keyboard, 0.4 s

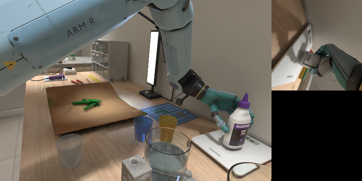R 326 248 441, 24 51 -82, 96 1 29, 58, tips 16 10 124, 21 83 125, 4 83 125, -12 83 121, -27 83 110. Camera 1133, 2 31 95, 100 -6 0

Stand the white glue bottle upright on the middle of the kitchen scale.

> f7 w1 x15 thumb -1 1 0
